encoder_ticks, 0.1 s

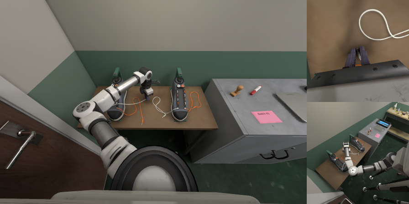R joints -55 81 91 96 99 90 15, 768 57 14, 1 0 -100, -84 -54 -1, 15. Torso joints 615. Base. Camera 247 1 602, 63 1 -77, 1 -100 0
1425,2971,3078,3145,3178,3074,2224,15,615,0,0,2048

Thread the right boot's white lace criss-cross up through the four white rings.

1389,2971,3083,3168,3177,3073,2236,15,615,0,0,2048
